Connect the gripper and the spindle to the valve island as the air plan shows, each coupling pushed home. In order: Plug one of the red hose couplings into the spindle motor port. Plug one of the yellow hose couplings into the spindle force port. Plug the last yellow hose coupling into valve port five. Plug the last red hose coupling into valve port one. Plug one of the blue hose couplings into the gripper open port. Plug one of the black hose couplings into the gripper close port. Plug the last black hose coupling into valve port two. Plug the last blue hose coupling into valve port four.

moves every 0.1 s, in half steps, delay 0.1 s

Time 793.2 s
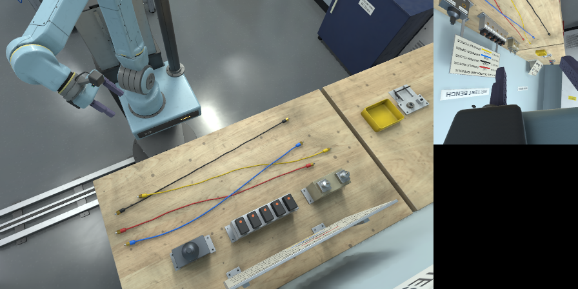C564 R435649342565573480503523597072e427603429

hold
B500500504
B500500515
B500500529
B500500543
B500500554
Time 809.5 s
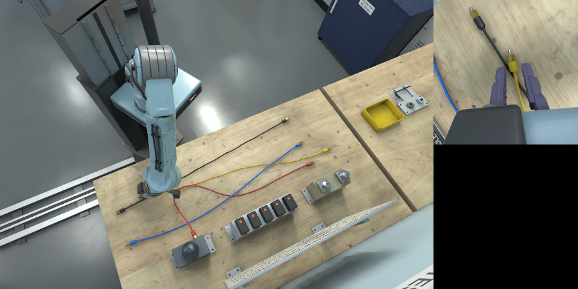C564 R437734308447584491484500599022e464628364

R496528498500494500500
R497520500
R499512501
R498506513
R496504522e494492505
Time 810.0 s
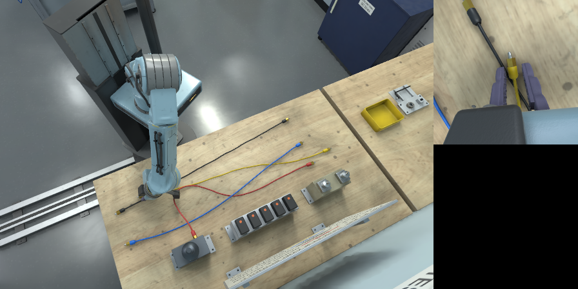C564 R435741307447584489480500598022e466632361

R496504517e494494503
R497506506e500502497
R501506501e503504497
Re501502499
hold
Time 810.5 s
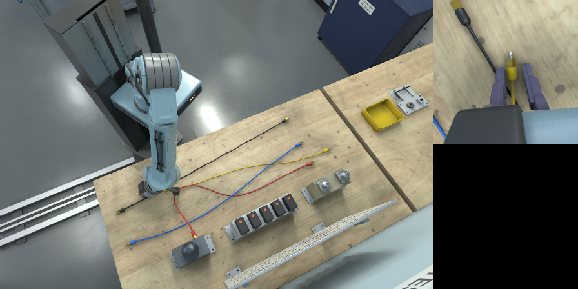C564 R435742311447584489480500598022e466631361

R500500500501500499478
hold
R499500499500500500500
R500500500
hold
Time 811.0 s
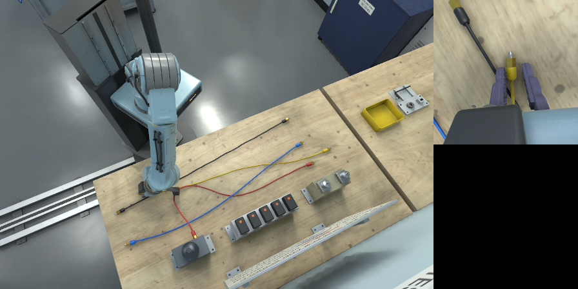C564 R435742310448585489480500598022e465631361

hold
hold
hold
R500498500
R500488500500498500500
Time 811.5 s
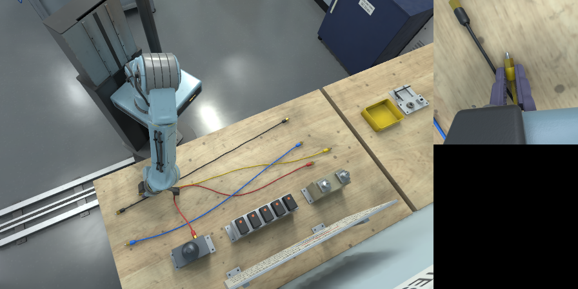C564 R435742311448585489480500598012e465631361

R501476499500492500500
R503460494500482500500
R509446489500472500500
R513440485500466500500
R519442482499462501500
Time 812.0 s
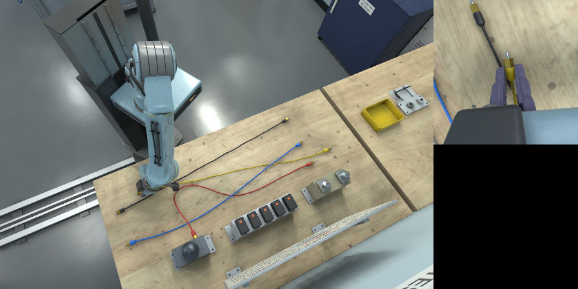C564 R436732309451585481464500593012e461623369

R524454478499462501500
R526468476500464500500
R527484473500464500500
R528494474500462500500
R526500476500462500500
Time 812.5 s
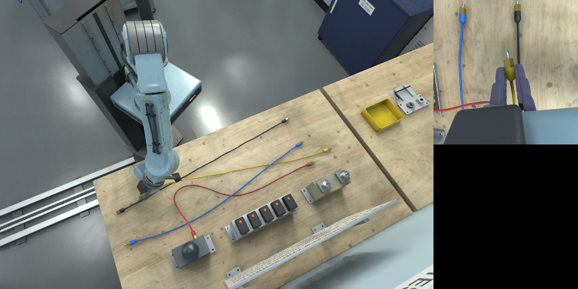C564 R442723303459584466436500577012e458619374

R526500476500464500500
R528500477500464500500
R529500476500462500500
R528500477500462500500
R528500477500462500500
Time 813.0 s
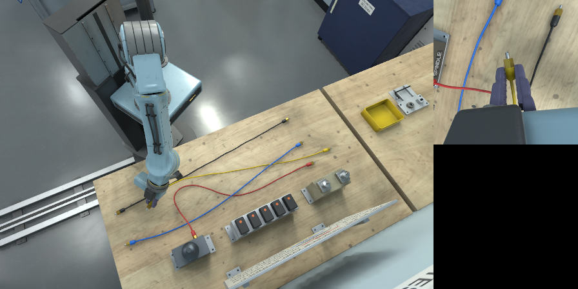C564 R451723296475584453411500546012e456619373

R528500477499462499500
R528500477499462499500
R528500477500464500500
R528498477500464500500
R526498478500464500500
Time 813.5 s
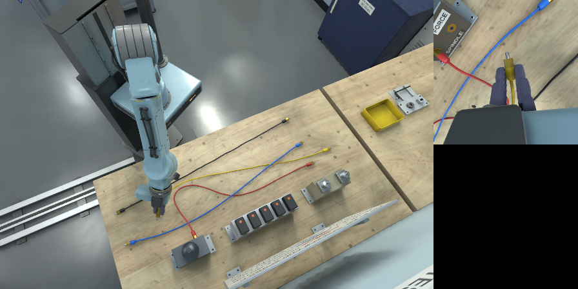C564 R458723290492584447401500515012e452619370

R529498479500462500500
R531502474501462499500
R531500469500464497500
R528500463499464499500
R530500459500464500500
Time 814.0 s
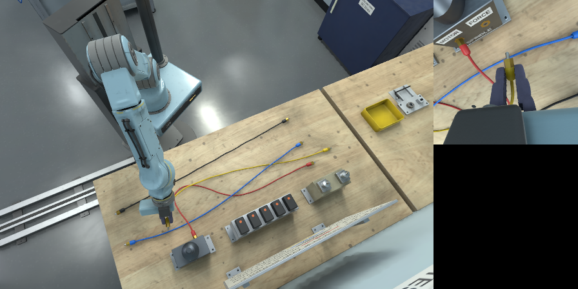C564 R466723283511585448402500480012e438622362

R523500466500472500500
R514498476499478499500
R508498488
R500502494501496499500
hold
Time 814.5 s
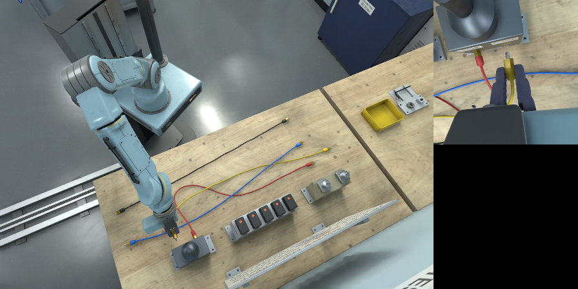C564 R471723275523584451410500457012e424629353

R499500501
hold
hold
R501514499497500500500
R503528497494498497500
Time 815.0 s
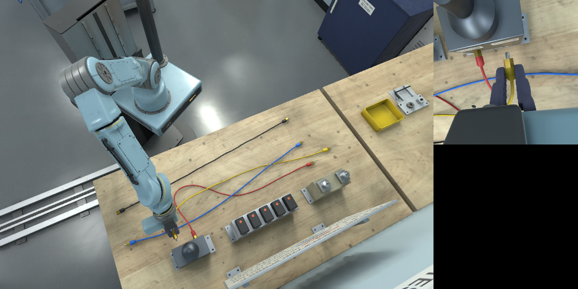C564 R471723275524584452410500456012e423630352

R504534496494496497500
R503534494493496498500
R506526492
R507516490
R503508489
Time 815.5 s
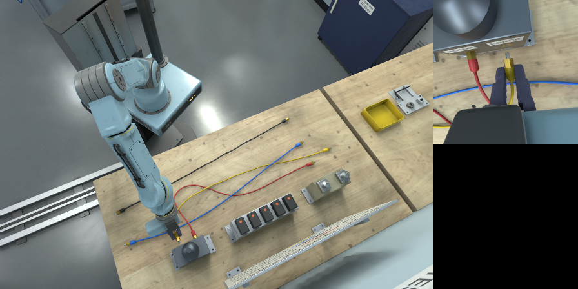C564 R473731273527581448411500454012e432632350

R506502489
R505500487
R506500486
R509500486
R509500483
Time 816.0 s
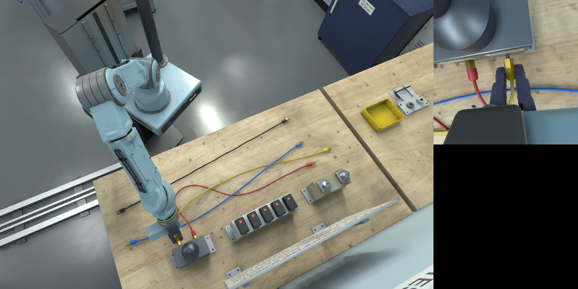C564 R474732271526582448411500454012e431634348

R511500482
R509500483
hold
hold
R505500493
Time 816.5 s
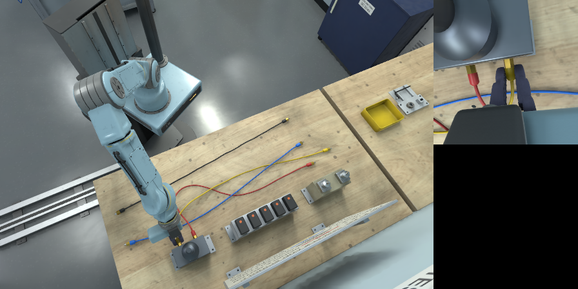C564 R474732269525582449411500455012e430636346

R501500499497498497515
R501500501499498499510
hold
hold
R499498501
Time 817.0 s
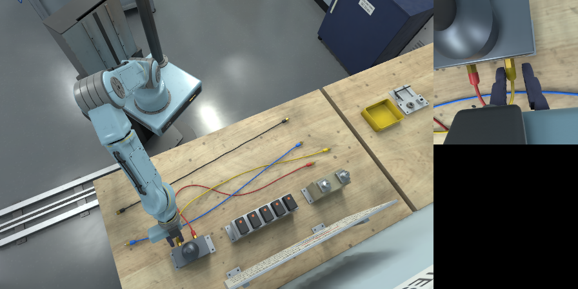C564 R474732269527582449411500454022e430635347

R498490507
R499478514500496500500
R510466526499488499500
R521460538499480499500e455484519
R543460553500476500500e467484520
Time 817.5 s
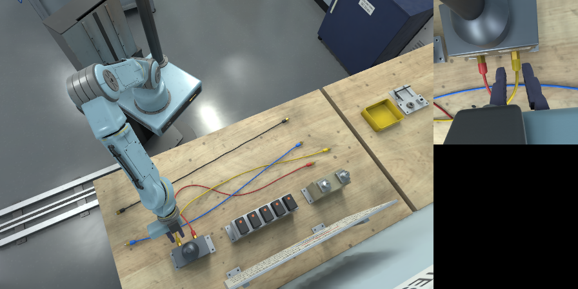C564 R476726274530581450414500449022e426632350

R561464561500476500500e489482521
R581480561500476500500e515486513
R591496560500476500500e531494504
R595500559500476500500e541498500
R594502558500476500500e543502499
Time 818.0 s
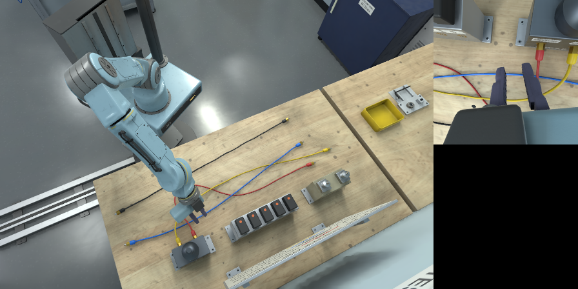C564 R496720290540581458428500430022e426628354

R597502558501474499500e544506495
R597504558501474499500e543510493
R594502555500476500500e543512493
R597502558500476500500e544516489
R595504559500476500500e546518488
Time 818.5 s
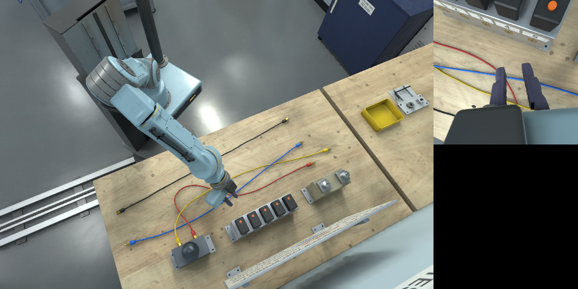C564 R522721306549582469447500415022e438630353

R595502559499476499500e547520489
R593504556500476500500
R594502558500476500500
R595502559501476499500
R595502559500476497500
